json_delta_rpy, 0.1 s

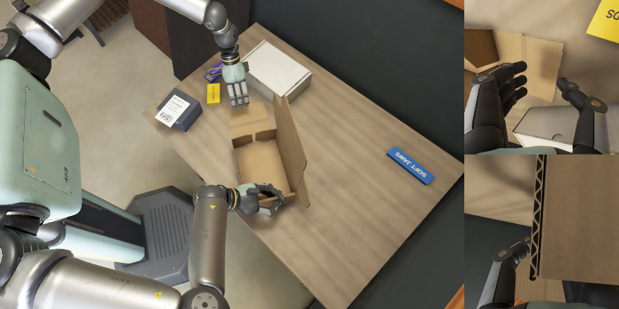R 593 -160 72, 82 -11 -56, 5 99 -13, 4, tips 0 -6 143, 23 18 147, 0 16 146, -23 -8 141. L 577 236 65, -2 -42 -91, 5 91 -42, 45, tips 0 32 145, 23 -30 147, 0 -30 147, -23 -30 146. Base. Camera 496 -374 967, 0 41 -91, 96 -25 -11

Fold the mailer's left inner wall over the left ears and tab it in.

{"right": {"grip": 0.00}}
